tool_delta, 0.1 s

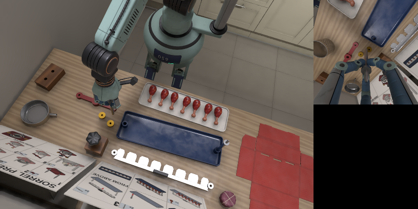R -107 741 378, 0 100 0, -26 0 -97, 5, tips 0 -10 145, 10 6 145, -8 5 145. Base. Camera 910, 8 89 45, 100 -9 0

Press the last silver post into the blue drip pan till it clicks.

R540510503500501500524t500525483i469482473m531481471 B500500500
